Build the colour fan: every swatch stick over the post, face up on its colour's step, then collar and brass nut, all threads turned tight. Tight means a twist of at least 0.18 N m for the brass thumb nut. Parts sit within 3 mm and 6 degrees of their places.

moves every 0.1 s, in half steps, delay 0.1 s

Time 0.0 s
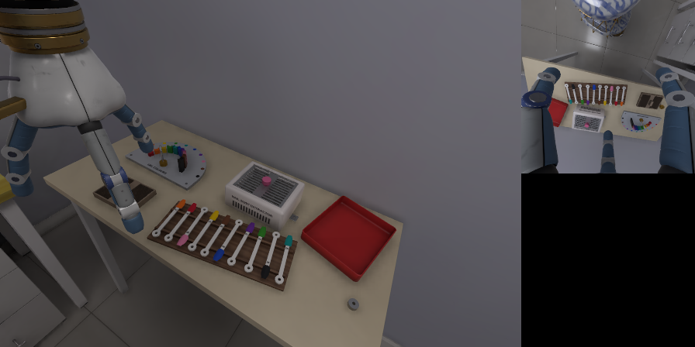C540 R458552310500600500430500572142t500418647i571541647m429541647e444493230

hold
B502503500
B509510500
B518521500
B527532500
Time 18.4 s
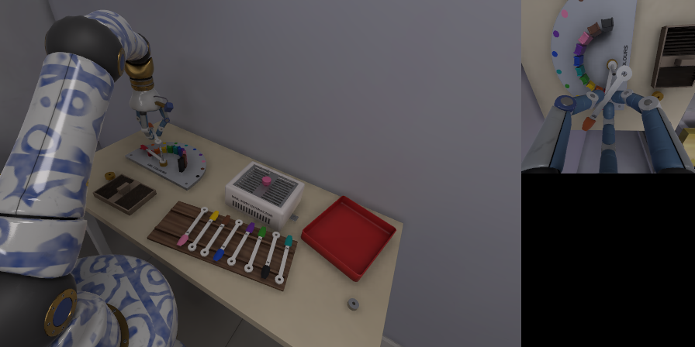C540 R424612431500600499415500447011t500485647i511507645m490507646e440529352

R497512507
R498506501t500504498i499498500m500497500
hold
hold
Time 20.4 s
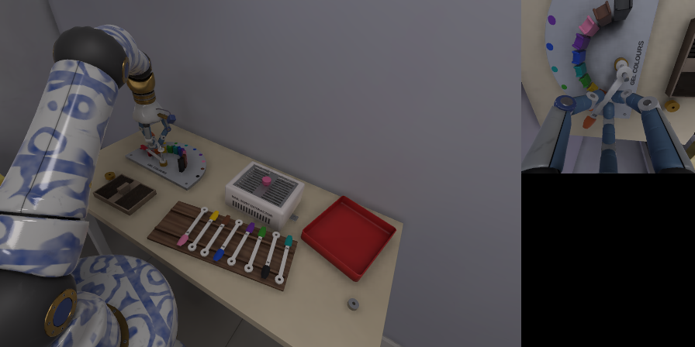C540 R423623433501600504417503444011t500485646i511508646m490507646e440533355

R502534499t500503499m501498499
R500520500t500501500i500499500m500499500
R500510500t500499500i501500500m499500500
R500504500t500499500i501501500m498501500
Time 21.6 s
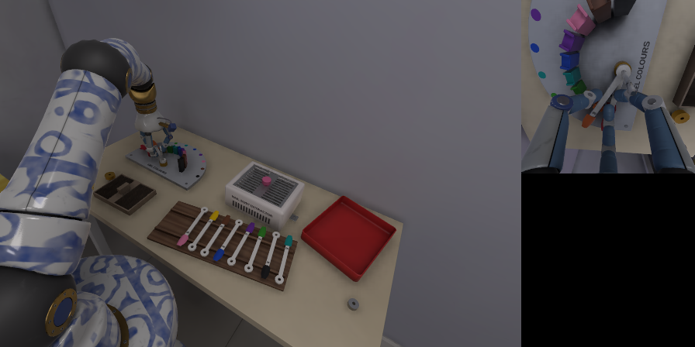C540 R423629433503600499417502444020t500481647i515510646m487509646e439538358

R497506502470502485500m498501501
R498506497480502489500t500505500i498498501m501498501
hold
R500504497t500505500i497498500m500499502
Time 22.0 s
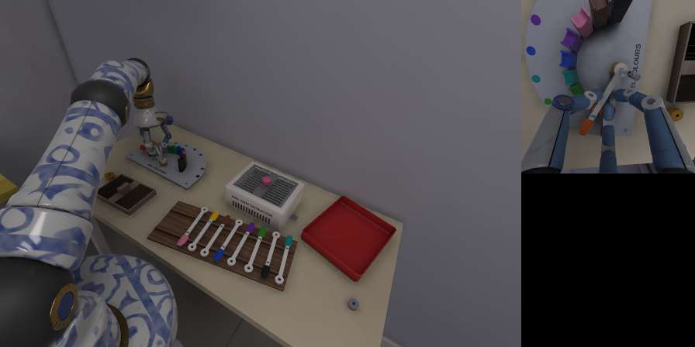C540 R423630433511598482417500445015t500484647i515509646m489506644e432557365

R500504500499500498500t500500499i496497500m500500502
Rt500503498i497498498m499500500
Rt500504498i497498498m500499500
R502502499505500504500
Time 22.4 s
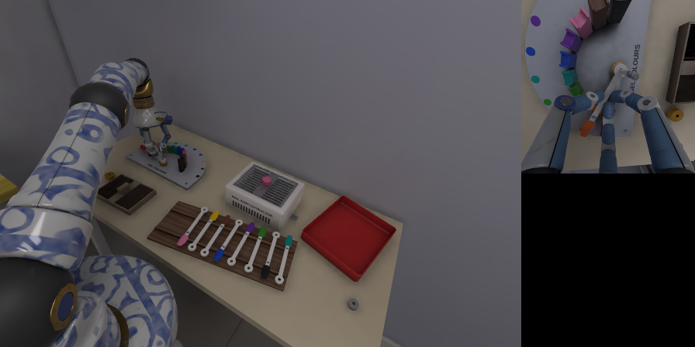C540 R423630433512598482417500445009t500485646i511506646m491506644e431558365

R502496499514500510500t500504499
R503492498523500515500
R504490495528500519500
R504492495524502517500i499499500
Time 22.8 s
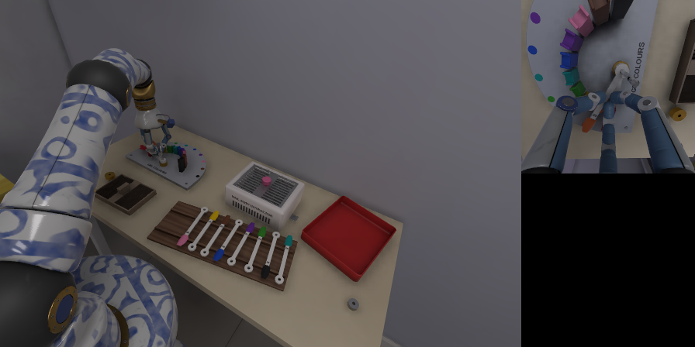C540 R423629433505600493417500445006t500489646i510506645m491506645e436547362

R502496496
R500502500
R500506500t500496501i503502501m497502501
Rt500493501i506504501m494504501
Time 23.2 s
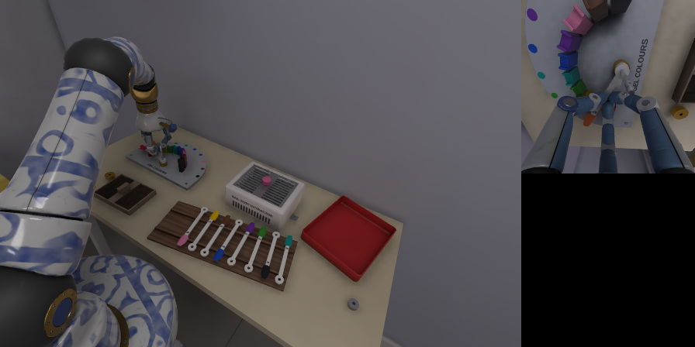C540 R423629433499600501416500446005t500490645i509505645m491505645e441537357

R500502500t500492501i507504501m493504501
Rt500494501i505503501m495503501
hold
Rt500499500
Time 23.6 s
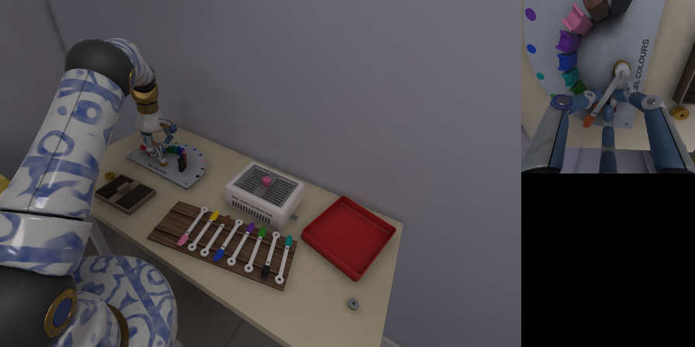C540 R423629433499600501416500446021t500481647i516509646m484509646e441537358

R500492500i501500501
R500480500
R500454497
R504424495500504500500
R515418477500512500500
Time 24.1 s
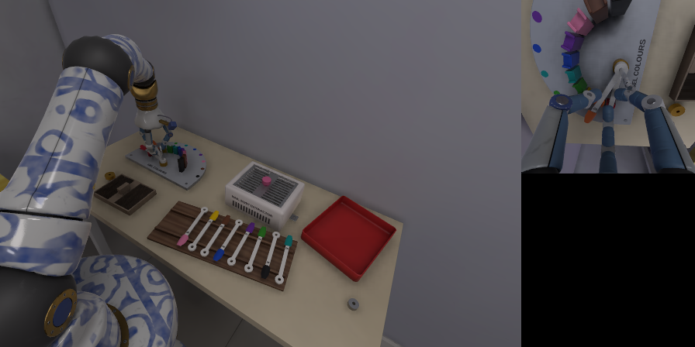C540 R423625433499600501416500446022t500481646i517510647m484510646e441535356

R533430450500522500500
R549456424500528500500
R559480410498528501500e519422430
R562496405497528500500
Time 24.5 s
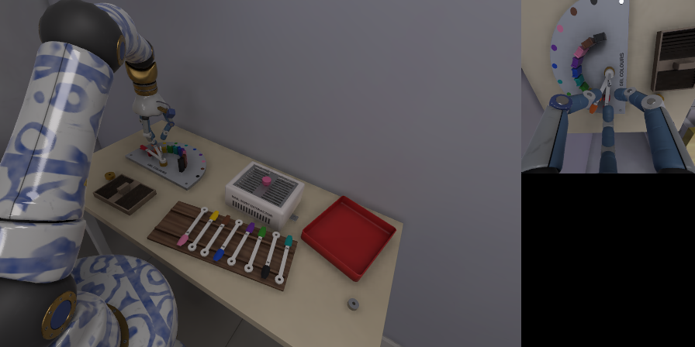C540 R429611423499600502410500457022t500481646i517510647m484510646e444521346

R564500403497528500500
R564500403497528500500
R564500403497528500500
R562500405497528500500
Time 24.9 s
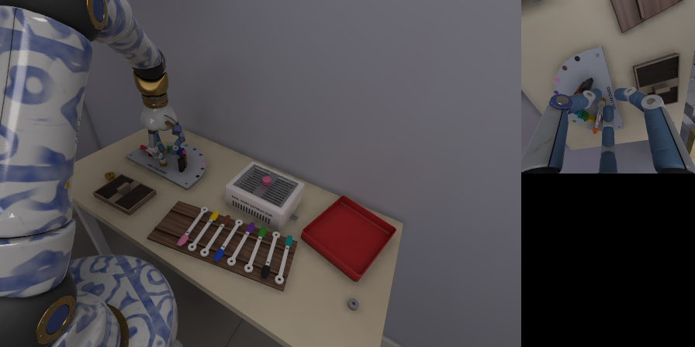C540 R442610404500600502403500476022t500481646i517510647m484510646e448508331

R562500405498528501500
R562500405498528501500
R562500405497528500500
R562502405497530500500
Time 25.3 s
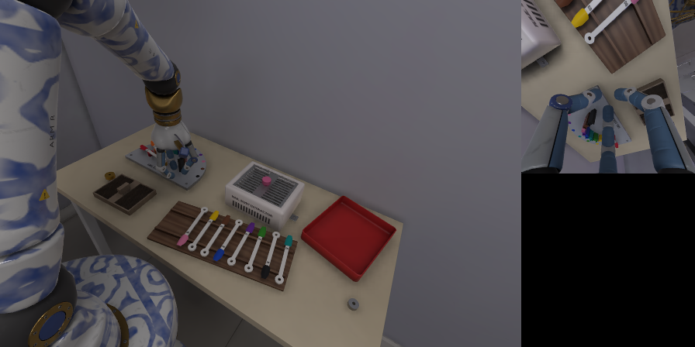C540 R455610384500600502400500496022t500481646i517510647m484510646e449500317

R562504405497528500500
R559518410497528500500
R553542419497528500500
R541564440497526500500
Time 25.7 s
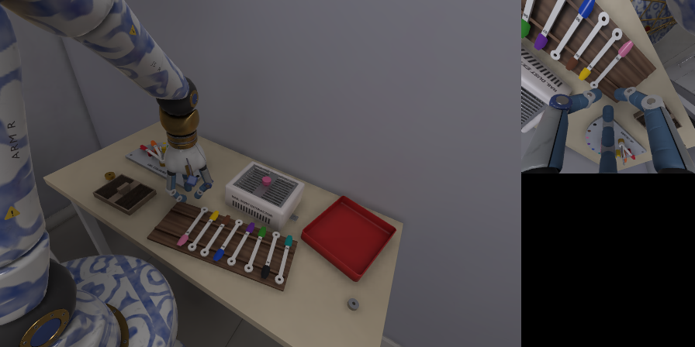C540 R468612365500600501401500517022t500481646i517510647m484510646e449496305

R525574463497522500500
R512564482499516498500
R504544495500510500500
R500524497
